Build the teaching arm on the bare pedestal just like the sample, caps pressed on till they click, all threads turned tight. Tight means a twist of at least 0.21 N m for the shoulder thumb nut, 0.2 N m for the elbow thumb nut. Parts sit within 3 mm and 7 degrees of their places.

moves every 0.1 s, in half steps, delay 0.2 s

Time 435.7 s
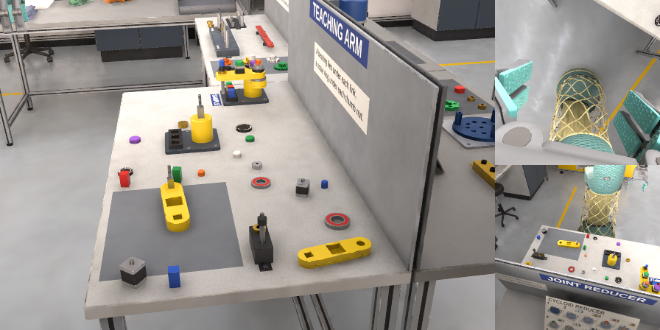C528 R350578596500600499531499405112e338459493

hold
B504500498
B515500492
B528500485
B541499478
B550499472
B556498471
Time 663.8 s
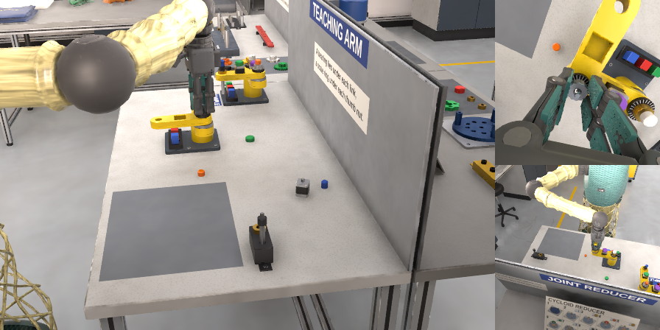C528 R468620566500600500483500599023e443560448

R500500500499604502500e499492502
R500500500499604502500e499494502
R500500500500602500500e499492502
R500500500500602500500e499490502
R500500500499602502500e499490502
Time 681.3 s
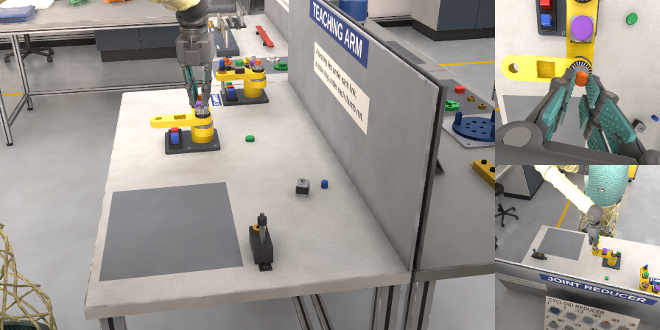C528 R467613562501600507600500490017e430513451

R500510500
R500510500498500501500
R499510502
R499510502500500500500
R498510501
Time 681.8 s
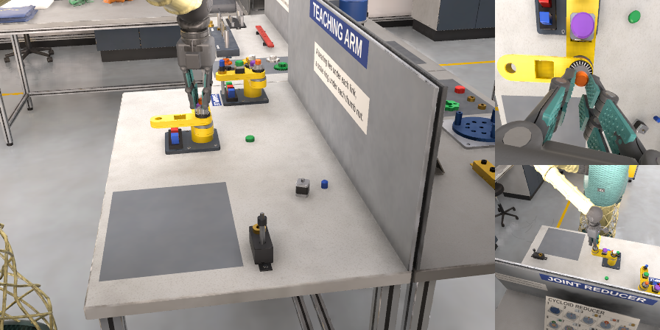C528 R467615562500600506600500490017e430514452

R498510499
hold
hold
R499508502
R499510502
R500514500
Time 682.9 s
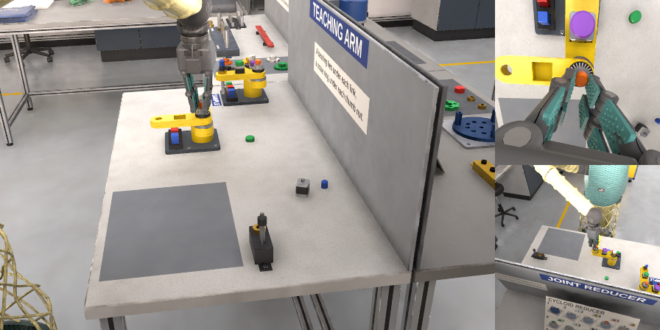C528 R467617562501600508600500490017e431515452

R498516501
R498508501
R498502501e503504503
R498498501
R498496501
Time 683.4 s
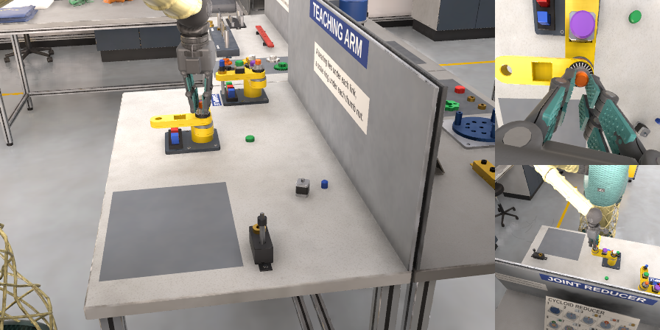C528 R467617562501600507599500490017e431515452

hold
hold
R498498501500500500500
hold
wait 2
R500500500500500500500
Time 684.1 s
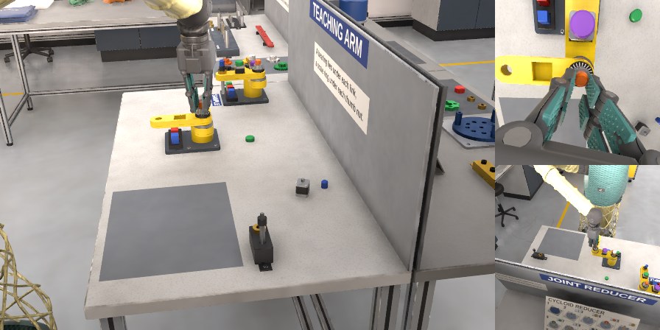C528 R467617562501600507599500490017e431515452

hold
hold
hold
R499500502500500500510
R499500502500500500508
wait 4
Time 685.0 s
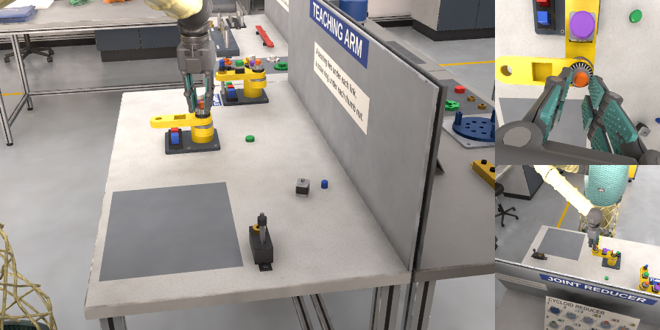C528 R467617562501600507599500490025e431515452

R498484499
R501470496
R518470488
R540480476499502502503
R570500457498504501500e506522479
R592522442496506501508e512536478
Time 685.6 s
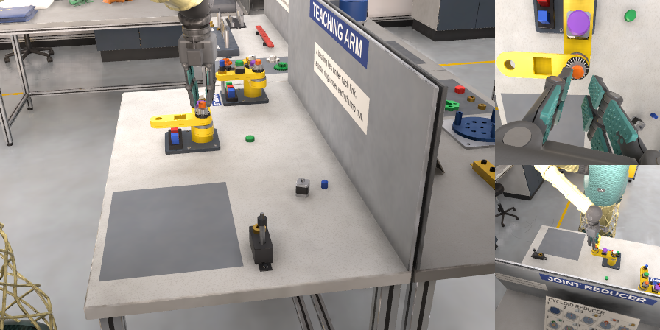C528 R470612560501600507599500490025e430513451

R603538435496510501500e516542486
R605544435496512499506e517542492
R602548437496510499500e518546496
R600552438496510499500e520548503
R600556438496510499500e521552508
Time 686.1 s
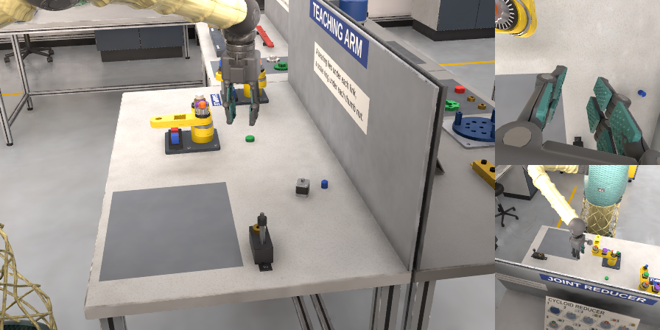C528 R496620544500600503598501482040e433522447

R598558438494510498500e522556512
R590560444496508499500
R577558453498506499503
R552546469
R527532485
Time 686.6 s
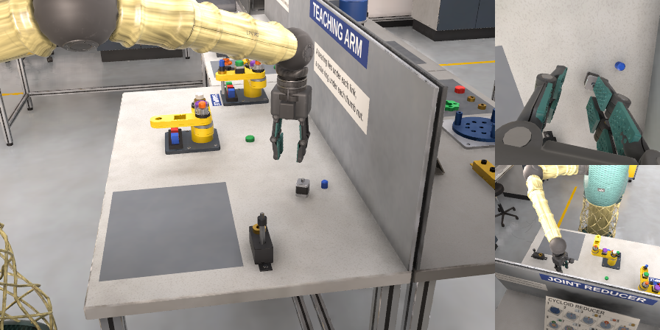C528 R524637526498600500596502473040e440540450

R509516496
R500504500499500498500
hold
hold
hold
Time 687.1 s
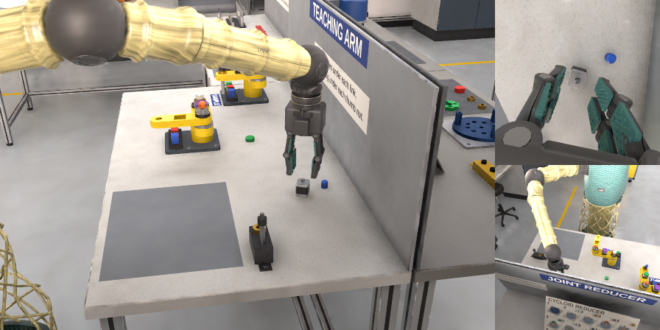C528 R527641524499600500596501473043e441544451

R499500502
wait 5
R499498502
hold
hold
hold
R499512504
R498528506
R499542504e504526501
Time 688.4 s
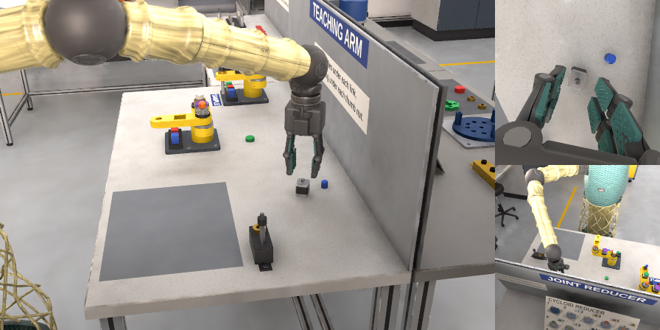C528 R527641524499600500596501473043e441543452

R499546502e506530502
R500538500
R500522500
R498510501
hold
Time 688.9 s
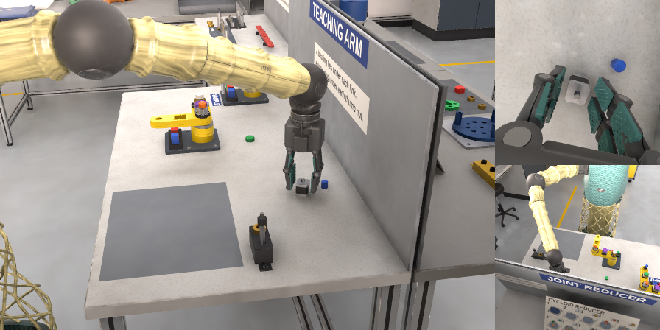C528 R527652525499600500596501473043e442550453

hold
hold
R500500500500498500475
hold
hold
hold
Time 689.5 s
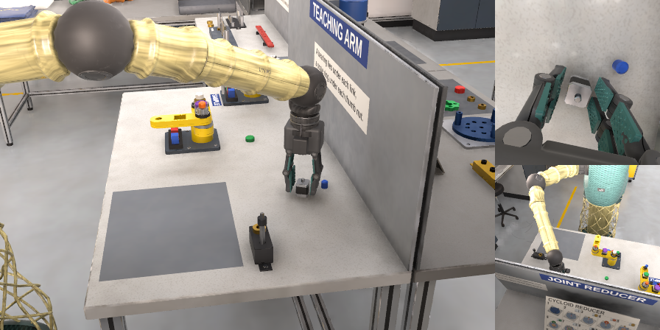C528 R527653525499600500596501474043e442550453

hold
hold
R499494502
R499484502
R490462506
R476434512501498498500e488456482
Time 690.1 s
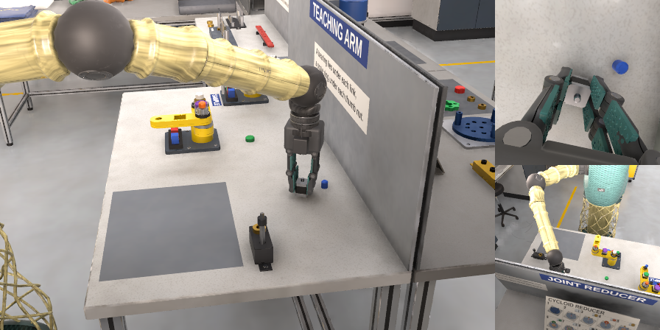C528 R527651525499600500597501474027e442549453

R459418522500494500500e485448479
R442420532500490500500
R429430539499488502500
R424436542499486502500
R420440542499484502500e482452491
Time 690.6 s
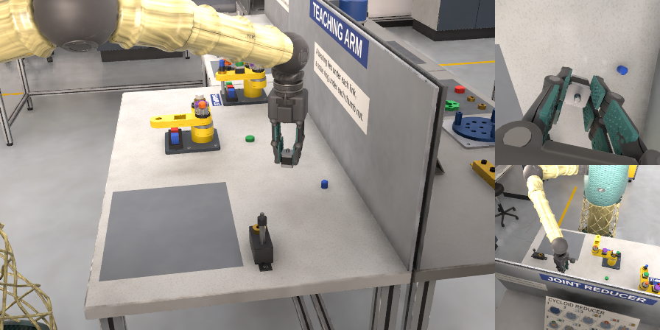C528 R515632532500600500598499480027e438534448

R418444544499484502500e484458491
R417448546499484502500e483458495
R415452547499484502500e484458500
R412456549499484502500e484462504
R412458549501484502500e486464506
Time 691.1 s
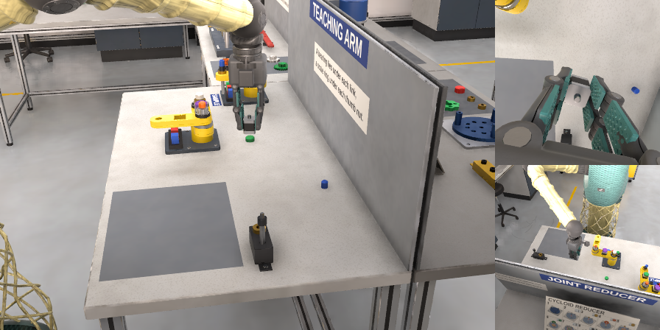C528 R495619542501600499600499494027e433523447

R410464548501484502500e487466511
R410468550499484502500e488468515
R407478551499486502500e490474520
R407492551499488502500e493478525
R418512544499492502500e499488527
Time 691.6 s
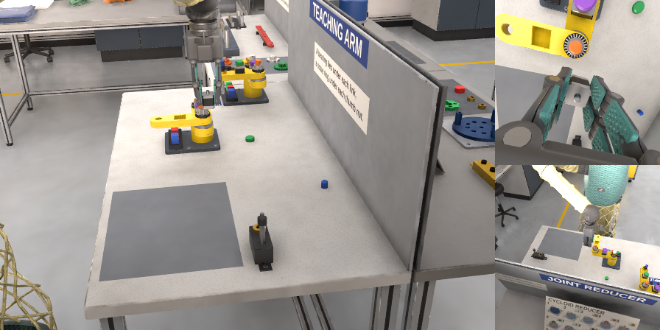C528 R470609556500600499600500509027e429513449

R439536533e507504527
R463546521502498501500
R485536508502498501500
R495518503
R499506502
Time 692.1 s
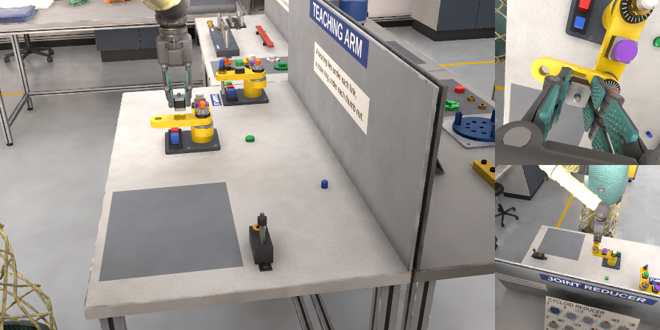C528 R454616565500600500599500514027e430511456

hold
hold
hold
R499500498
R499506496
R501510496498498499500
